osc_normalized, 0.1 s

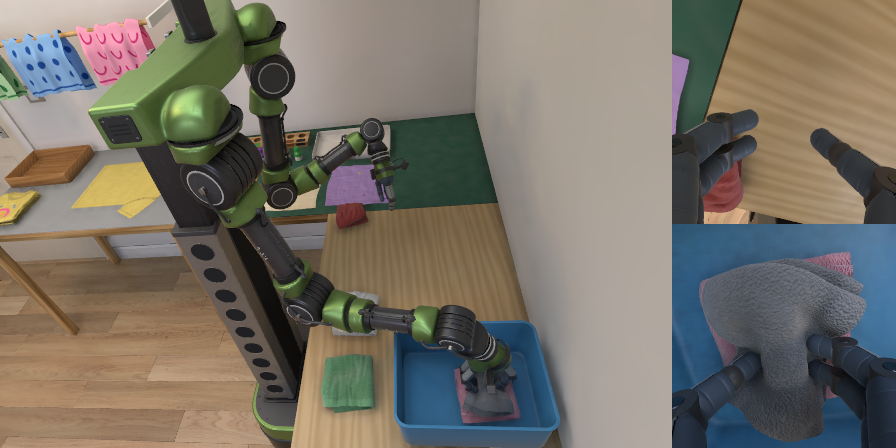R 575 -364 50, 0 0 -100, -100 0 0, 36, tips 0 -27 146, 12 26 147, -12 26 147. L 349 243 110, 3 -7 -100, 33 -94 7, 42, tips 0 30 145, 12 -29 147, -12 -29 147. Base. Camera 446 -897 1062, -18 73 -66, 98 9 -17

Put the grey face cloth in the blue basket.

[0.004, 0.000, -0.003, 0.000, 0.000, 0.000, 0.34, 0.000, 0.000, 0.000, 0.000, 0.000, 0.000, 0.000, 0.000, 0.000, 0.000, 0.000, 0.000, 0.000, 0.000, 0.000, 0.33, 0.000, 0.000, 0.000, 0.000, 0.000, 0.000, 0.000, 0.000, 0.000, 0.000, 0.000, 0.000]
